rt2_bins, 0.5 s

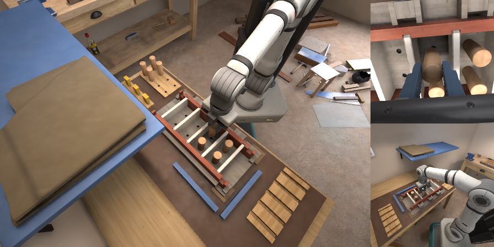R 372 -273 130, 0 -1 -100, 74 67 -1, 28. Base. Camera 671 -382 683, -49 0 -87, 2 100 -1

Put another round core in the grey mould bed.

0 129 129 119 128 128 128 252 128 128 128
